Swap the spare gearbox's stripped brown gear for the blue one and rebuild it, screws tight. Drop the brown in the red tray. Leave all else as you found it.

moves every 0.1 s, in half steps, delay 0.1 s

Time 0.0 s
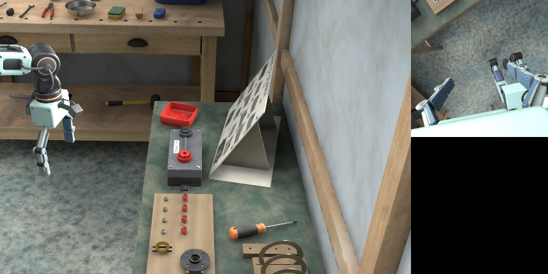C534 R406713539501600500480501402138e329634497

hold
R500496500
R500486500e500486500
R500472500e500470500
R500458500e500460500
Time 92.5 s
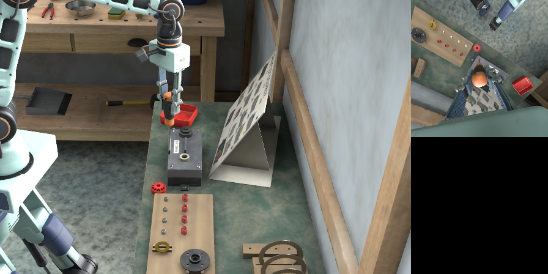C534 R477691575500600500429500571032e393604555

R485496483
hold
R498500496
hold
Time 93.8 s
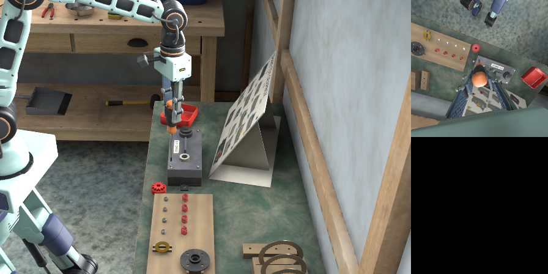C534 R480699575500600500441500581032e397606556

R500512500
R500508500
R500508500
R500508500
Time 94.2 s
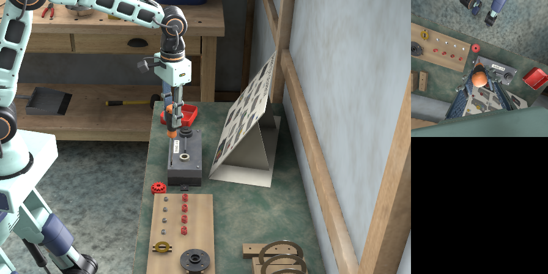C534 R480702575500600500441500581032e398606557

R500508498500496500500
R500508498500474500500
R500508500500448500500
R496508500500418498500
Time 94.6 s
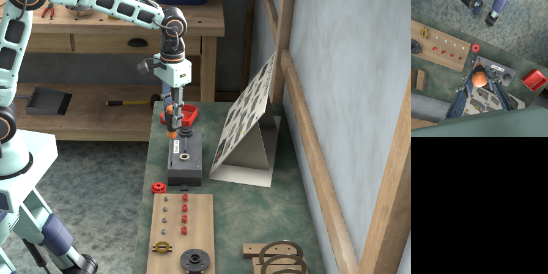C534 R480702575500600501435499576032e398606556

R494508500500394498500
R498508500500382500500
R500506500500380502500
R496506498500380500500
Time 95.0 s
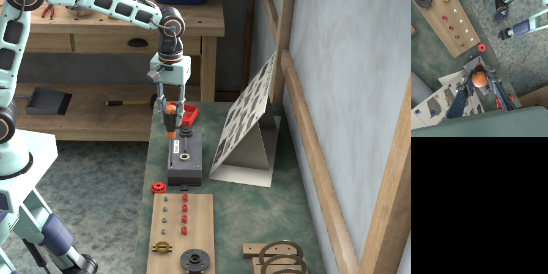C534 R479703575500600500401500514032e397606554

R496506498500380500500
R498506498500378500500
R500506496500378502500
R498506496500378500500
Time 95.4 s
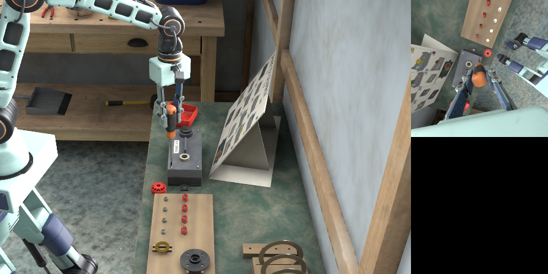C534 R478703575500600500427500431032e398606552

R500506496500380500500
R500506496500378500500e507502482
R500506496500380500500
R500506496500380500500
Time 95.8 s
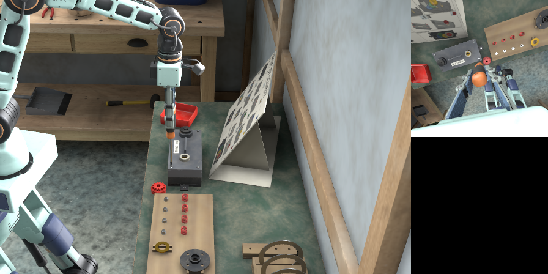C534 R478703575500600500509500400032e398606549

R502506498500380500500
R506506498500380502500
R506508498500380502500
R502508500500378500500
